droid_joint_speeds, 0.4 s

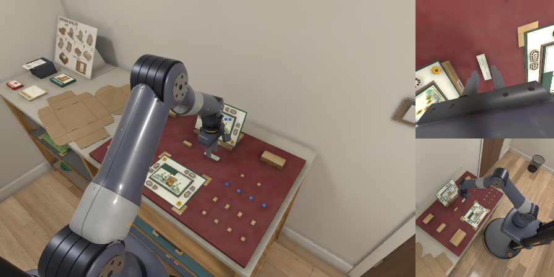R joints -10 60 67 0 53 100, 605 100 58, 0 0 -100, -100 0 0, 30. Torso joints 545. Base. Camera 61 -285 764, 58 43 -69, 59 -81 -1

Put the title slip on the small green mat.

[0.00, 0.01, -0.01, 0.00, 0.00, 0.00, 0.73, 0.000, 0.000, 0.000, 0.000]
